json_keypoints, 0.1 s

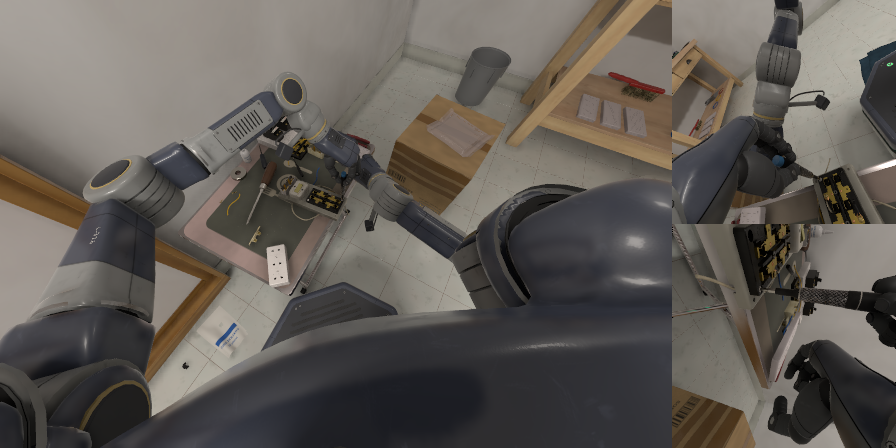R 490 -270 522, 52 -62 -59, 77 64 0, 13, tips 18 27 106, 18 67 108, 7 44 74, -10 40 66, -21 39 59. L 438 -152 602, 0 -7 -100, 56 82 -5, 2, tips 23 -39 123, 25 -57 126, 6 -54 124, -10 -43 56, -22 -42 51. Camera 92 -21 1083, 42 -13 -90, -31 -95 0
{"right": {"points": [428.0, -195.5, 592.3, 477.5, -280.5, 521.6, 503.0, -259.2, 521.7], "thumb": [17.6, 27.1, 106.1], "index": [17.9, 66.9, 107.6], "middle": [6.6, 43.8, 73.8], "ring": [-10.2, 40.1, 66.1], "little": [-21.1, 38.9, 59.3]}, "left": {"points": [437.2, -144.1, 721.4, 443.8, -143.2, 601.1, 431.7, -160.9, 602.2], "thumb": [23.1, -38.9, 123.1], "index": [24.7, -56.8, 125.8], "middle": [5.8, -54.1, 123.6], "ring": [-10.3, -43.3, 56.0], "little": [-22.0, -41.8, 50.8]}}

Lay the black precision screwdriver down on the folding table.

{"right": {"points": [427.9, -195.1, 592.5, 477.4, -280.1, 521.8, 503.0, -258.8, 521.9], "thumb": [17.5, 27.2, 106.1], "ring": [-10.2, 40.6, 65.8], "little": [-21.3, 39.3, 59.0]}, "left": {"points": [437.5, -144.3, 719.7, 443.5, -143.4, 599.4, 432.0, -159.8, 600.4], "thumb": [10.3, -50.8, 118.1], "index": [21.9, -46.1, 121.9], "middle": [6.3, -51.0, 122.2], "ring": [-10.7, -42.8, 55.5], "little": [-21.3, -41.0, 51.4]}}
